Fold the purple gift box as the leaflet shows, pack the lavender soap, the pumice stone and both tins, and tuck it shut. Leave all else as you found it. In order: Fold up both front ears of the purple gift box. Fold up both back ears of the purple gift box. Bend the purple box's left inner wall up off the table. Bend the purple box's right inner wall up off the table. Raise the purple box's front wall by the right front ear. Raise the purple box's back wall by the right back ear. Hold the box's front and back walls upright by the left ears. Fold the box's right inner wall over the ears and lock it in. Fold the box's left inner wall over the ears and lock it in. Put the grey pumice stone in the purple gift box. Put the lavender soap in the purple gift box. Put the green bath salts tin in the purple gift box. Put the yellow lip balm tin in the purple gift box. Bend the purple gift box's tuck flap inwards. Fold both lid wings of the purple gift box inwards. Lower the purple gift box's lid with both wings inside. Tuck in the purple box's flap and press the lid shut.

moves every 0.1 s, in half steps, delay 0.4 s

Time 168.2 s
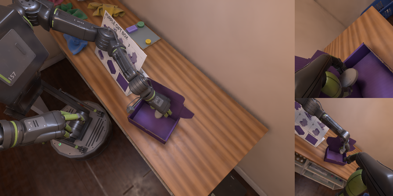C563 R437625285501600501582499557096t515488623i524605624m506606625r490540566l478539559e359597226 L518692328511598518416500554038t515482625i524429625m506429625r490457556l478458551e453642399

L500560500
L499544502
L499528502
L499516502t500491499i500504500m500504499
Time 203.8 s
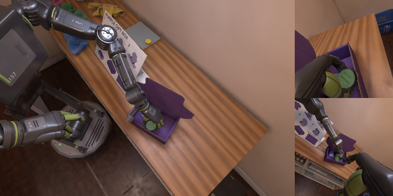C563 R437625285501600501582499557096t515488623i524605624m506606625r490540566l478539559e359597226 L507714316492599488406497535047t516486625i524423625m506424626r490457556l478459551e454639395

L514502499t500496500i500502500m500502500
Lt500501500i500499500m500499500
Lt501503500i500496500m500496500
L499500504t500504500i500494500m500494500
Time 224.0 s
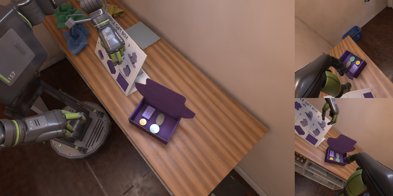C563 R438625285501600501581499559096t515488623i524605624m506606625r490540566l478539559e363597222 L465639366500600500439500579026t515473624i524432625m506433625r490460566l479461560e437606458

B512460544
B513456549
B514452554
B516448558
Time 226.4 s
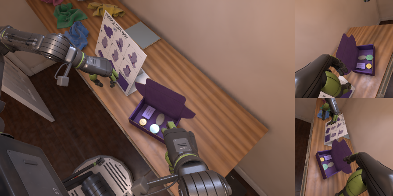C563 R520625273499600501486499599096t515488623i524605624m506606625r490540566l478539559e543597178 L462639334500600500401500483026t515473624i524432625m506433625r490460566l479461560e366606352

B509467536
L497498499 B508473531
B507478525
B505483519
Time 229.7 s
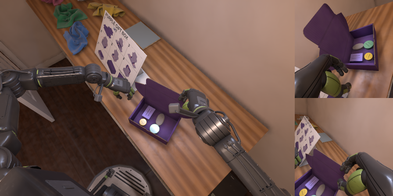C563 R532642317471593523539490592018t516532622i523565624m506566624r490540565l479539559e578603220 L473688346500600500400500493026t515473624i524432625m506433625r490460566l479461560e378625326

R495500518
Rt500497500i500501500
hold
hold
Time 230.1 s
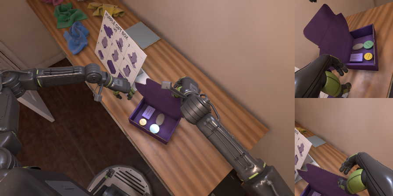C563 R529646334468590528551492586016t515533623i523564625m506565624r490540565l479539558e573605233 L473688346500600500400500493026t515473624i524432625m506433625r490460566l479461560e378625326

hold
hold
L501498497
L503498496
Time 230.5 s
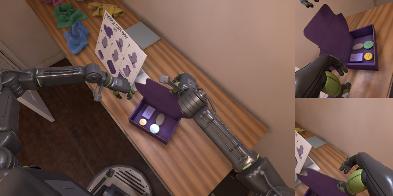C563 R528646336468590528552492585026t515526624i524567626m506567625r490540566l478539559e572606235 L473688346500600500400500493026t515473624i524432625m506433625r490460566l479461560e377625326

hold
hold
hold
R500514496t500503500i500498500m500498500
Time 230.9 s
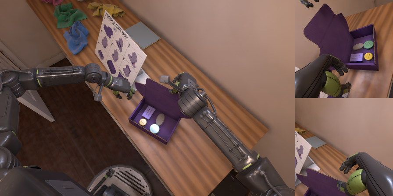C563 R528646336468590528552492585026t515526624i524567626m506567625r490540566l478539559e572606235 L473688346500600500400500493026t515473624i524432625m506433625r490460566l479461560e378625326

R500530496t501509498i499495499m500495498r500500498l501500499
R500540496t500504499i500498499m500498499r499500500l501500500
R502538495t501510497i499495498m500495498r500500498l500500498
R501538493t500499500i500499500m500500501r500500501l500500501
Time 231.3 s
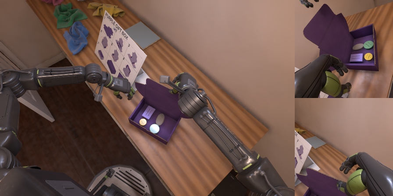C563 R528646336468590528552491585026t515526624i524567626m506567626r490540566l478539559e572606235 L473688346500600500400500493026t515473624i524432625m506433625r490460566l479461560e378625326

R499536494t500505499i500497500m500497499r500500499l500500499
R498522496t501509498i500495499m500496498r500500497l501500497e500506500
Rt499495502i500503501m500502501r500500501l500500501
Rl500500502
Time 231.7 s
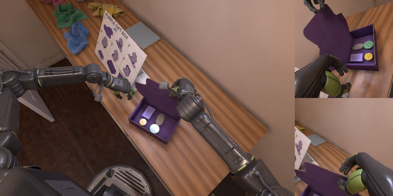C563 R528655336468590528552492585013t516535622i523562624m506562624r490540565l479539558e572610235 L473688346500600500400500493026t515473624i524432625m506433625r490460566l479461560e378625326

Ri501500501m500499502r500500504
Rt500497501
Ri500495500m500495500
Ri500496500m500495500
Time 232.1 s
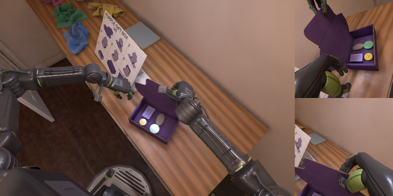C563 R528658335469590529552491585015t515533623i523563625m506563625r490540564l478539559e572612235 L473688346500600500400500493026t515473624i524432625m506433625r490460566l479461560e378625326

Ri500496500m500495500
Ri500495500m500495500
Rt500501500i500499500m500499500
Rt501507498i499498499m500497498r500500501l501500499
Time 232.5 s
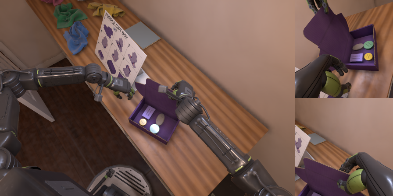C563 R528658335469591529552491585013t515530624i524559625m506558625r490540565l478539560e572612235 L473688346500600500400500493026t515473624i524432625m506433625r490460566l479461560e378625326

Rt501514496i498495498m500495497r500501498l501500497
Rt502520493i498492496m499491495r500500497
Rt502516494i498492496r500500497l501500497
Rt501514495i499493497m499492496r500500497l501500498
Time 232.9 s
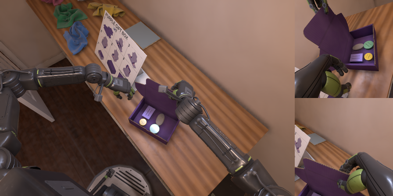C563 R528658335469591529552491585009t515532624i524557625m506556626r490540565l479539560e572612235 L473688346500600500400500493026t515473624i524432625m506433625r490460566l479461560e378625326

R500502496502500499500i499494498m500493497l500500498
R498504490512500492500r500501497l500500498
R494506483525502486500i499493498m500492497l500500498
R490508478530502484500i498491497m499491496r500501498l500501498
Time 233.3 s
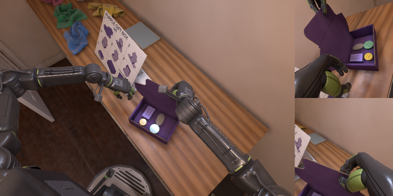C563 R528659335468591528551491585000t516540622i523553623m505553624r490540561l479539556e572612235 L473688346500600500400500493026t515473624i524432625m506433625r490460566l479461560e378625326

R490510478529500482500
R491512480529500482500t501514495r499501498l500501498
R493514481529502482500
R494518483529502482500
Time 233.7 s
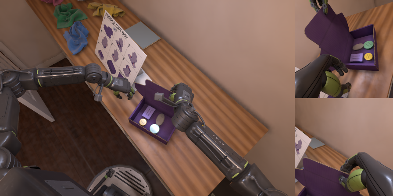C563 R527659333476588542550474583000t516541622i523554625m506553624r490541558l479540553e573617232 L473688346500600500400500493026t515473624i524432625m506433625r490460566l479461560e378625326

R494522483529500482500e493548486
R494526483529500482500t500513495r500501499l500501499
R494528483529502482500
R495532485527502483500
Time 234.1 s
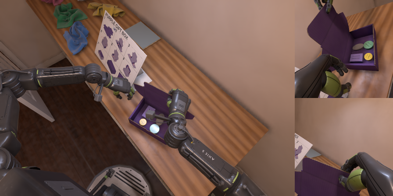C563 R525659331488578561545450574000t516541622i523555625m505552624r490542557l478541552e573627227 L473688346500600500400500493026t515473624i524432625m506433625r490460566l479461560e378625326

R495536485525502486500t500510496i499492497m500494497
R495538485t500503499i500497499m500498499
R495540485497500504500t500498500i500501500m500501500r500499500
R496540486490500507500t500496500i499501499m500500499e498506496
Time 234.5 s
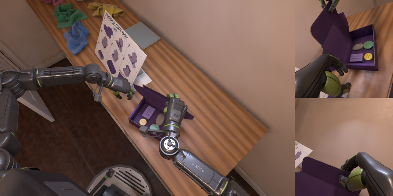C563 R523660328497566575537431562000t517542622i523555625m505553625r489543556l478542551e572634225 L473688346500600500400500493026t515473624i524432625m506433625r490460566l479461560e378625326

R496536486489500510500t500497500i499499499m500497498r500500501e501502497
R495528489t500497500i499501499m500498498
R494530487495498504500t500493501i500506500m499504499r500499502l500499501
R494532487t499492502i501507500m500506499r500500504l500499503
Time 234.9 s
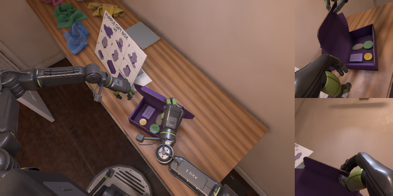C563 R521665325500561579535426557002t517541622i523558626m505559626r490543556l478542551e571640223 L473688346500600500400500493026t515473624i524432625m506433625r490460566l479461560e378625326

R496534491496500502500t499490502i501509500m500506498r500499505l501498506
R500538496t499493502m501503499r500498510l501500504
R501540497t499492501i500506500m500501498r500498509l501500502
R500544500i500504501m500496499r500500504l500500502
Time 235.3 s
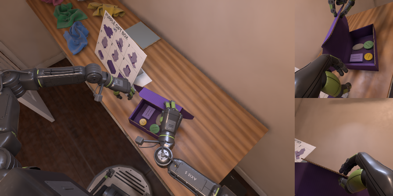C563 R520668323497563578536428559012t517536622i523561625m505565626r490543557l478541551e570641222 L473688346500600500400500493026t515473624i524432625m506433625r490460566l479461560e378625326

R502546504t500494500i500504500m499494498r500500501e491512504
R506546508i500502500m499491499r500500499e492510506
R508544512t500497500m499490499l500500502e492510506
R505528506m499492499
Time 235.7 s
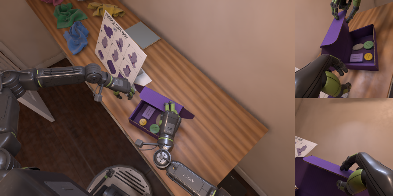C563 R520674322498563578536428559033t515526624i523570625m507580625r490540567l478540556e569645221 L473688346500600500400500493026t515473624i524432625m506433625r490460566l479461560e378625326

Rm499494500l501500501
R502500499
R502500499l501499501
Rm500500501
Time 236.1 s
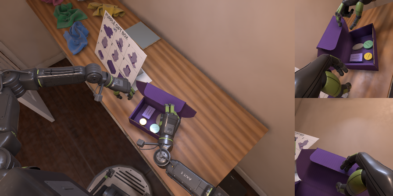C563 R521682324497564577536429560036t515522624i523573625m507573624r490541566l478540558e567647221 L473688346500600500400500493026t515473624i524432625m506433625r490460566l479461560e378625326

R501496497496500502500m500501501 L500496500499498498500
R494476487488500508500m500502501 L500488504493488494500
R486454475478500515500m500503501 L500480509484476490500
R484446470471500518500 L501474511481472487500
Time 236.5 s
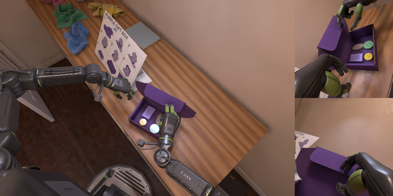C563 R521683324497564577537429560034t515521624i523573625m506568624r490541566l479539559e567647222 L473688346500600500400500493026t515473624i524432625m506433625r490460566l479461560e378625326

R487446473471500518500m500503501e523444507 L500474509482472489500
R496448478471500518500e522438510 L500476509482472489500
R504450485471500518500e520436506 L501476511481472487500
R509450487471500518500 L501474511479470488500
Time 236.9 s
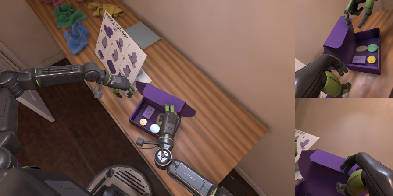C563 R519677320492572569542439568035t515521624i523573625m506571625r490541566l479539560e569644221 L474685348506600492402504481026t515473624i524432625m506433625r490460566l479461560e376625326

R515454489472498520500t500505500i500496500m500494500 L501474511482470489500
R536462488475498523500 L500476509482472489500
R559468485481498525500i500496500 L500474509482472489500
R581478484489498523500t500503500m500498499 L500476509482472489500
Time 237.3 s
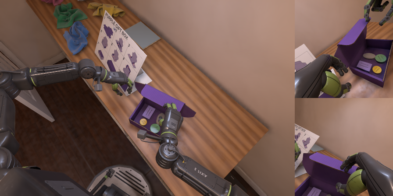C563 R518667316482584552548461579036t515521624i523573625m506573626r490541566l479539560e574631222 L474680350517596480409508460026t515473624i524432625m506433625r490460566l479461560e373624324

R595488486494498525500t501509498i500496499m500495498r500500498l500500498e517466424 L502476508482472489500
R601494488497498526500t499500500i500499500m500500499r500499500l500501500 L502476508481472487500e492492497
R599494489498498523500t500498500m500501500l500500501 L501476511481472487500
R594502494498496523500r500500501l500500501 L503476516482472489500
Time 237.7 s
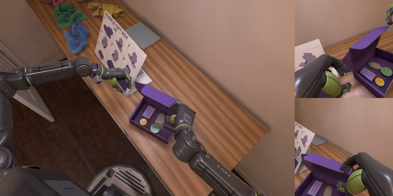C563 R527659313468587537551483584027t515526624i523569625m506567626r490541566l479539560e578620216 L474675352531591471420508440026t515473624i524432625m506433625r490460566l479461560e371623323

R590516500497498521500m500501501 L508478523482472489500
R569540516500500513500 L523482544485478492500
R543562526 L532488560490486493500
R516546521 L524494542496492497500
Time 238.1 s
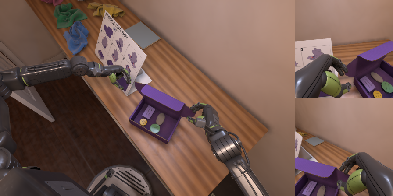C563 R551659311450580534552496585025t515527624i523567625m506567625r490540566l479539560e581613199 L476669355547582466438504422026t515473624i524432625m506433625r490460566l479461560e368622322

R503516505 L507496514
R496498495500500500500 L496496497500500500500
hold
hold
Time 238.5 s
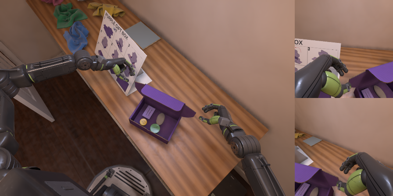C563 R562668315445577533552500585026t515526624i523567625m506567625r490540566l478539560e581616203 L482667365555576466447500415026t515473624i524432625m506433625r490460566l479461560e374623325

R498498501
hold
R498498501 L500500500
R497498499
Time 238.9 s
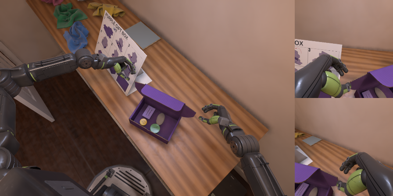C563 R561668315445577533552500585026t515526624i523567625m506567625r490540566l478539560e581617203 L481666365555576466448500415026t515473624i524432625m506433625r490460566l479461560e374623325

R497498499
hold
hold
R490512507m500499500 L509512491t500498500i500503500m500502500
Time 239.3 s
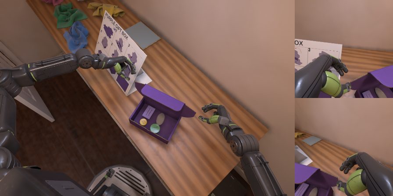C563 R561669316445577533552500585026t515526624i523567625m506567625r490540566l478539560e581617203 L481667366555576466447500415026t515473624i524432625m506433625r490460566l479461560e374623325

R480524514500498500500t500505499i500498500m500497499r500500499 L519526484500498500500t500494499i500502500l500500499
R475532518t500503500i500497500m500498500r501500500 L525532482500496500500t500498500i500503500l501500500
R477530517500498500500t500507499m500497499r500500499l501500499 L523530483t500493498i500503499m500503499r500500499l500500499
R477530517t500500501m500499500r500500501l501500500 L522530481500498500500t500502500i500499500m500499500r499500500l500501500e519506507
R478528515t500505499i500497499m500496499r500500499l500500499 L518528483500498500500t500495499i500502499m500502499r500500499l500500499e518510505
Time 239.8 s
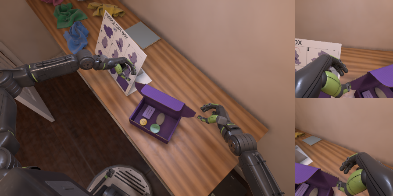C563 R560671317445577533552500586025t515526624i523567625m506567625r490540566l478539560e580617204 L483669364555577466448500415024t515473624i524434625m506434625r490460566l479461560e375624325

R486518507t500497501i501500500m500501501r500500501l500500501 L510516489t501491498i499504499m500504499r500500497l501500497e512508503
Ri500501500 Lt501488497i499506499m500506498
Lt499506501i500498501m500498501r500500501l500500501
R497496499t500504500i500496500m500495500 Lt499504503i501500502m500502502r500500503
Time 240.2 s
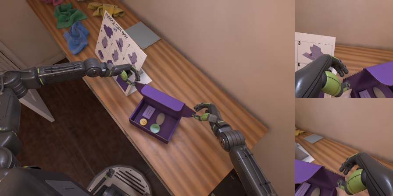C563 R555678321444577532550501586017t515531624i523564625m506563625r490540566l479539559e579621211 L488676361555577467450499414018t515469623i524435625m506436625r490460566l478461559e379627326

Ri500496501 Lt499504503i501501501
Rt500505500i500496500m500494499 Li500504500
R499498498t500504500i500495500m500494500 Lt500495500i500506500m500505500
Rt500504500i500494500m500495500 Lt500494500i500505500m500506500
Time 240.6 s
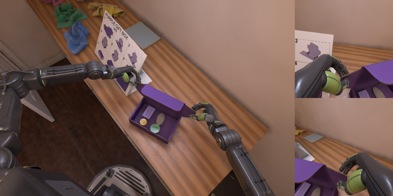C563 R554679322444577532551500586020t515529624i524565625m506565626r490540567l479539560e579622211 L489677360555576467450500414011t516464622i523438625m506438624r490460564l479461558e379627326

Rt500504500m500495500 Li500505500
Rt500504500i500494500m500495500 Lt500495500i500506500m500506500
Rt500504500i500494500m500496500 Lt500497499i500502500m500502499
Rt500504499i499497499m500498499r500500499l500500499 L501498497t501489496i499504498m500505497r500500499l501500499
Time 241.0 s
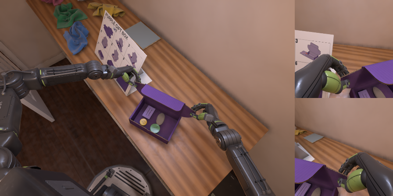C563 R554679322444577532550500586006t515536624i524558626m506556626r490540567l479539560e579622212 L489677360555577467450500414004t515462625i524443626m506444626r490460566l478461559e379627326

Rt501512495i498495497m500495496r500500497l500500498 Lt502481492i498506496m499508495r500500497l501500497
Rt502519491i497492495m499492494l501500497 Lt503477490i497509495m499510494
Rt502521491i498492495m499491495r500500497 Lr500500497
R498498496500502500500i498490495m499490495r500500497l501501497 L498498496500496500500i498510496m500511494r500500497l501500498
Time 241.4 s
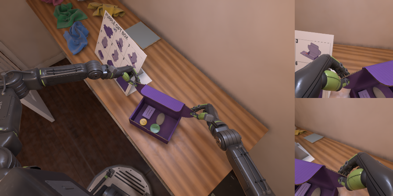C563 R554679322444577532551500586000t515538625i524553627m506553626r490540566l479539560e579622212 L489677360555577467450500414000t515461625i524446626m506446626r490460566l479461559e379627326

R497498493500512500500r500500497 L495498494500486500500l501500498
R492498488498522501500i498490496r500500497l500500498 L493498490500476500500r500500497l500500498
R491498486500530500500r500500497l500500498e495540480 L493498486500470500500t502480491r500500497l500500498
R491500486500536500500 L495498485500466500500
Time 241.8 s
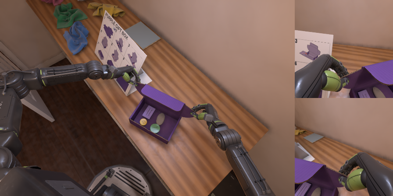C563 R554679322445577532551500586000t515540623i523553625m506553625r490540563l479539557e579622212 L489677360556577468451500413000t515459624i523446625m506446625r490460562l479461556e379627326

R490500489500538500500m498489495r500501497l500501498 L495498485500462500500r500499497l500499498
R490500489500538500500 L497500484500462500500
R488500488500538500500 L498498481500462500500i498508497m497513494
R485500487500538500500i498493497m499487493r499501499l500501498 L499498478500462500500
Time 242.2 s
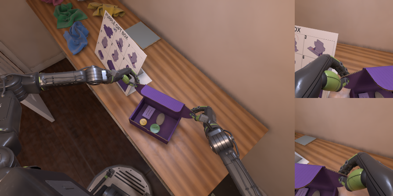C563 R553679320452577543568501574000t515540623i524552625m507553625r491540559l479540554e578629207 L488678358561577480470499405000t515459624i524447625m508446625r490460559l479461553e377631324

R481500487500538500500 L500498476500462500500t504480492i498507497m497514493r499499499l500499499
R474500488501538502500 L503500472500462500500e537526503
R466500489501536502500t504519492m496486492r500501499 L507500468500466500500
R459500493500530500500e479524545 L514500463500472500500t506480492m500516492r500498499
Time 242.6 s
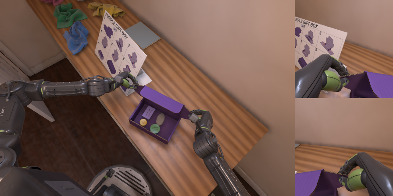C563 R551679318467577554586500552000t514540623i523551625m507554626r490541557l479541552e576636208 L487677356564577499498500400000t514458624i524448625m507444626r490459557l479460552e379638323

R460502494498516501500t503509497i499496498m499492496 L514500463497482499500t503490497i499504499m501508497r500499500
R469504495498502501500t501500500i500499500m505499500r500499501 L511502471497496499500t499500500i500502500m500499501r500501500
R477506493498492501500t500497500i500501499m506504501 L507504477498508501500t498502500i500500499m499496501
R478506495498488501500t499495500i500502499m503506501 L505504478498514501500t498504500i500499499m499493501r500501500
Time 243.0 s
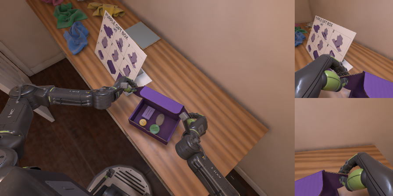C563 R547679316483577562596500527000t513541623i523552625m503554625r490542556l478542551e572642215 L487677351562577516524501403000t513458624i523446625m505445626r490458556l478459551e387644323

R478504495500482500500t500499500i499499499m501503500 L504504480498518501500t499500499i499503498m500498500
R480500496500476500500t500497500i499500499m501503500 L503500483500522500500t500501499i499501499m500498500
R486500493500472500500t501493500i500508500m500509499r500500502l500499503 L501498484500526500500t501509500i500493500m500493499r500500503l500501501
R486498493500470500500t501493501i500511500m499510499r500501505 L501498484500530500500i500489500m501492498r500501503l501502505
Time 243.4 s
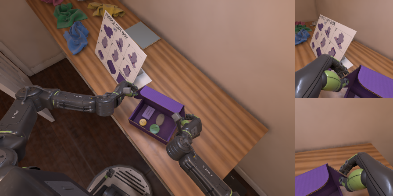C563 R543679314483577562596500527002t514539623i524556626m509556626r490541557l478542551e571643216 L488677347562577516524500403002t513460624i524443626m505443627r490459556l478459551e389645322

R489498494500468500500t501492501i500513500r500499507l501497504 L502498486500534500500t502511501i500487500m501491498r500501507
R490500498498466501500t501494501i500506500m497503500l501499505 L504500489500536500500i500491499m502494498l500501503
R491502500498464501500t501494500i500504500m498502500r500500505l500500503e514472482 L503500492500536500500t501506500i499492499m502495499l500500502e478472504
R489504501501464502500r500500506l500500503e512472488 L503500492500536500500r500500502l500500502
